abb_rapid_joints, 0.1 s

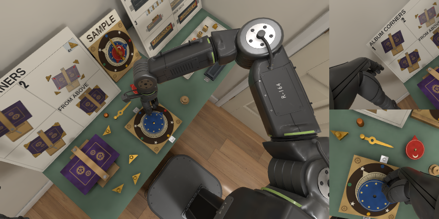R joints 98 44 -118 97 110 -71 72, 438 -165 65, -71 36 -61, 54 -27 -80, 0, tips 18 54 94, 20 63 106, 5 62 105, -8 34 56, -18 33 50. L joints 122 58 -112 116 76 -68 61, 524 222 256, 0 0 -100, -100 0 0, 81, tips 13 10 103, 18 -89 104, 3 -90 105, -11 -90 102, -24 -88 86. Torso joints 682. Base. Camera 347 -50 685, 11 -26 -96, -78 -62 8
T_ROB_R: MoveAbsJ [98.1,43.7,-118.0,96.8,109.7,-71.2,71.8], vmax, fine, tool0;
T_ROB_R: g_MoveTo 0.0;
T_ROB_R: Set_thumb [17.8,54.3,93.8];
T_ROB_R: Set_index [20.4,62.6,105.5];
T_ROB_R: Set_middle [5.2,62.0,105.5];
T_ROB_R: Set_ring [-8.2,33.5,55.6];
T_ROB_R: Set_little [-18.1,32.7,50.0];
T_ROB_L: MoveAbsJ [122.5,58.0,-111.7,116.1,75.8,-68.4,61.3], vmax, fine, tool0;
T_ROB_L: g_MoveTo 80.6;
T_ROB_L: Set_thumb [12.6,10.4,103.3];
T_ROB_L: Set_index [17.7,-89.0,104.3];
T_ROB_L: Set_middle [3.3,-89.5,105.2];
T_ROB_L: Set_ring [-10.5,-90.1,102.1];
T_ROB_L: Set_little [-23.7,-87.9,85.7];
Set_torso [681.7];
Set_base [0.0,0.0,0.0];

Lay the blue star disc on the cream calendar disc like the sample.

T_ROB_R: MoveAbsJ [97.8,43.7,-118.1,96.7,109.4,-70.8,71.9], vmax, fine, tool0;
T_ROB_R: g_MoveTo 0.2;
T_ROB_R: Set_thumb [17.9,57.6,91.5];
T_ROB_R: Set_index [20.1,59.5,105.0];
T_ROB_R: Set_middle [5.1,59.9,105.0];
T_ROB_R: Set_ring [-8.2,33.1,55.3];
T_ROB_R: Set_little [-17.4,32.8,50.5];
Set_base [-0.1,0.1,0.0];
